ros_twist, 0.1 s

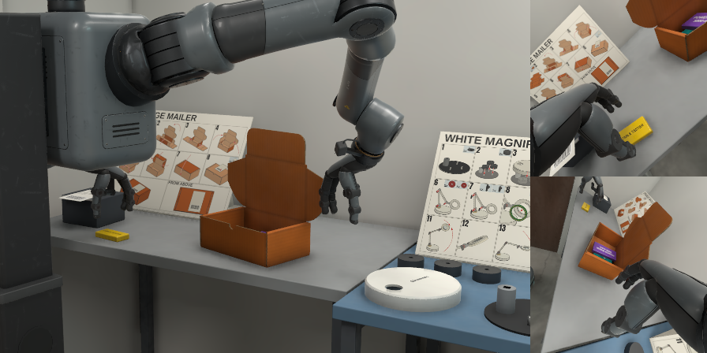R 521 -254 132, 2 0 -100, 41 91 1, 73, tips 17 2 123, 28 91 125, 6 92 125, -13 40 67. L 402 314 74, 2 0 -100, -100 1 -2, 73, tips 17 -2 123, 28 -91 125, 6 -92 125, -13 -40 66. Base. Camera -765 -1060 494, 77 60 -19, 62 -79 1

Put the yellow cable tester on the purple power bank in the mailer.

right_twist: {linear: {x: 0.000, y: 0.000, z: 0.000}, angular: {x: 0.00, y: 0.00, z: 0.00}}
right_gripper: {position: 0.073}
right_thumb: {thumb_x: 0.000, thumb_y: 0.000, thumb_z: 0.000}
right_index: {index_x: 0.000, index_y: 0.000, index_z: 0.000}
right_middle: {middle_x: 0.000, middle_y: 0.000, middle_z: 0.000}
right_ring: {ring_x: 0.000, ring_y: 0.000, ring_z: 0.000}
left_twist: {linear: {x: 0.001, y: 0.002, z: -0.055}, angular: {x: -0.01, y: 0.00, z: 0.05}}
left_gripper: {position: 0.073}
left_thumb: {thumb_x: 0.000, thumb_y: 0.000, thumb_z: 0.000}
left_index: {index_x: 0.000, index_y: 0.000, index_z: 0.000}
left_middle: {middle_x: 0.000, middle_y: 0.000, middle_z: 0.000}
left_ring: {ring_x: 0.000, ring_y: 0.000, ring_z: 0.000}
cmd_vel: {linear: {x: 0.000, y: 0.000}, angular: {z: 0.00}}
